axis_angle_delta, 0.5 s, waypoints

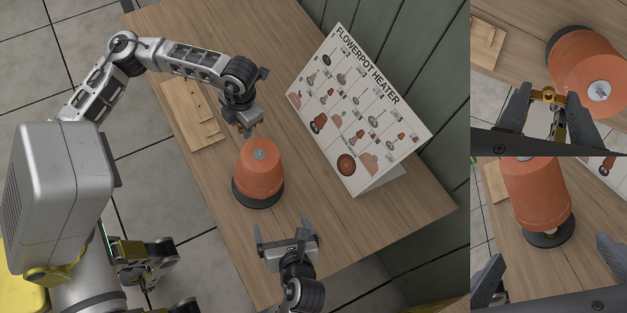R 468 -96 198, 21 79 -57, 97 -26 0, 104. L 484 158 254, 0 0 -100, 24 -97 0, 39. Base. Camera 290 -289 1079, 16 41 -90, 91 -42 -3

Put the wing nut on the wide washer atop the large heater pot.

right position: 0.0 0.0 0.0
left position: 0.4 -5.6 0.1; rotation: -0.87 -0.48 -0.15 0.2; gripper: 2.8
base: 0.0 0.0 0.0
